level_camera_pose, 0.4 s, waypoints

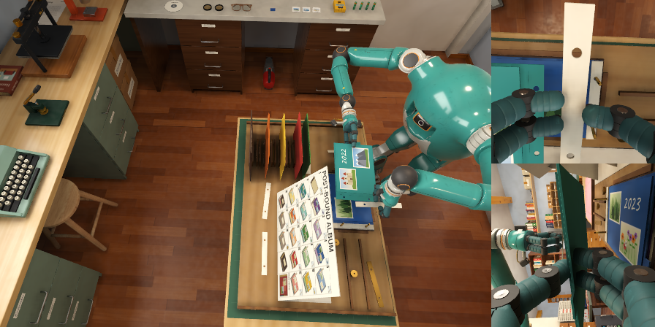R 453 1075 669, -6 1 -100, 0 100 1, 0, tips 0 -8 145, 12 6 146, -12 8 145. L 493 1045 393, 7 100 0, -6 0 -100, 14, tips 0 16 130, 12 -15 131, -12 -15 131. Base. Camera 2002, 0 88 48, 100 0 0
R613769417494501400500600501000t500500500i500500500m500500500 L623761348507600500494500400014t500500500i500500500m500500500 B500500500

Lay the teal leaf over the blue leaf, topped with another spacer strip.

R613771394494501400501600501000t500523486i500480489m500484493 L623761348507600500494500400000t500497498i500503499m500503499
